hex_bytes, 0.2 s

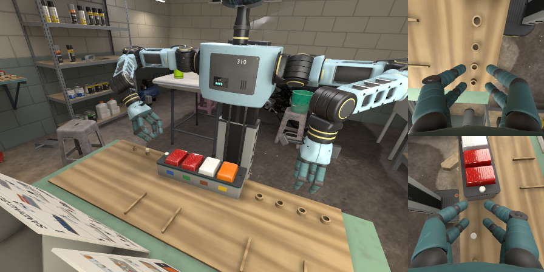R -180 343 650, 54 79 -31, -49 -1 -87, 27, tips 18 -22 131, 19 22 131, -19 21 131, -19 -21 131. L 290 344 409, 0 100 0, 38 0 92, 34, tips 19 25 131, 19 -25 131, -19 -25 131, -19 25 131. Base. Camera 464, 2 47 89, 100 -4 0

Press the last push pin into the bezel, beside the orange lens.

6D87D67EC7CA80A847C5C8008008008007F1801800800800800800800800800800800800800B28800800800800800800800800800800800800800800800
